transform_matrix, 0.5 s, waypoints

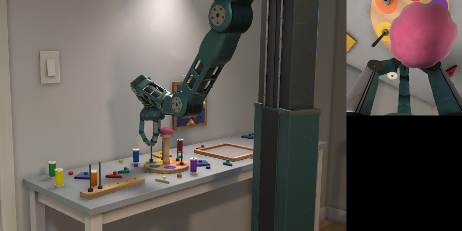R 212 -455 100, 2 0 -100, 80 60 2, 0, tips 0 -7 151, 7 4 151, -8 4 152. Base. Camera 650 1326 481, -28 -95 -15, -96 28 1
matrix: -0.600 0.800 0.021 0.212 0.800 0.600 0.000 -0.455 -0.013 0.017 -1.000 0.100; gripper: 0.000; thumb: 0.000 -0.007 0.151; index: 0.007 0.004 0.151; middle: -0.008 0.004 0.152
base: 0.000 0.000 0.000

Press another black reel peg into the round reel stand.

matrix: -0.600 0.800 0.019 0.213 0.800 0.600 0.007 -0.453 -0.006 0.019 -1.000 0.102; gripper: 0.005; thumb: 0.000 -0.010 0.151; index: 0.011 0.006 0.151; middle: -0.011 0.006 0.151
